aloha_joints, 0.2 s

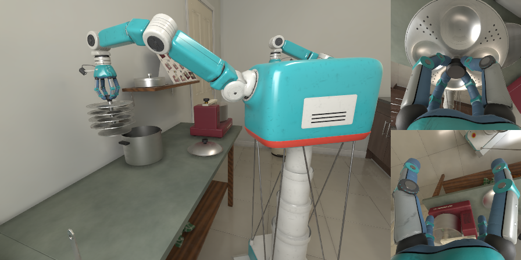R joints 92 36 -48 96 100 -115 -8, 410 -89 383, 0 0 -100, 0 100 0, 126, tips 0 -73 123, 72 0 123, 0 72 123, -72 0 123. L joints 26 131 -61 61 -44 88 -13, 161 780 382, -1 0 -100, 77 64 0, 24, tips 0 19 123, 19 0 122, 0 -18 122, -19 0 122. Torso joints 486. Base. Camera -701 522 467, 95 -11 -29, -13 -99 -5
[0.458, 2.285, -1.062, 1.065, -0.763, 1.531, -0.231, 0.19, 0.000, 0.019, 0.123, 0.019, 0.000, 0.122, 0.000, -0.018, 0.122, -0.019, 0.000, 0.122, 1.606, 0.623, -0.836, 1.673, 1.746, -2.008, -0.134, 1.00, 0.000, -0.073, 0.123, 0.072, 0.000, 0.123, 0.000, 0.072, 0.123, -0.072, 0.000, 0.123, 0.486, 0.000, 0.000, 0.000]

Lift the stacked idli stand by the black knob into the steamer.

[0.458, 2.289, -1.059, 1.066, -0.762, 1.535, -0.230, 0.07, -0.001, -0.010, 0.104, -0.014, -0.001, 0.099, -0.005, 0.020, 0.092, 0.022, 0.000, 0.087, 1.605, 0.624, -0.835, 1.675, 1.746, -2.008, -0.133, 1.00, 0.000, -0.073, 0.123, 0.072, 0.000, 0.123, 0.000, 0.072, 0.123, -0.072, 0.000, 0.123, 0.486, -0.001, 0.000, 0.000]
